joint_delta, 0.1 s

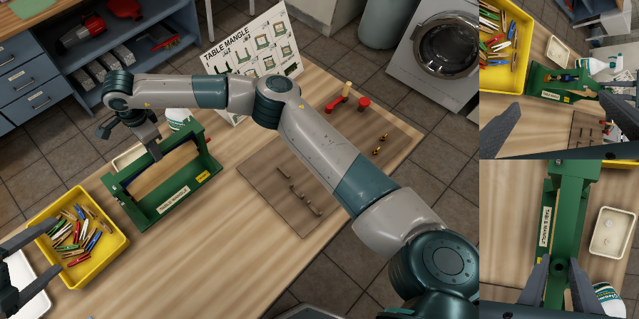R joints 82 44 -73 70 -99 99 -37, 724 -405 241, 0 0 -100, 88 -48 0, 30. L joints 88 12 -90 48 135 -60 23, 798 -77 298, 1 -79 -62, 1 -62 79, 128. Torso joints 836. Base. Camera 313 -73 994, 20 -45 -87, -94 -34 -4

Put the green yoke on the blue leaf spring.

R500501500502500500501470 L500502500504500502501500 B500500500
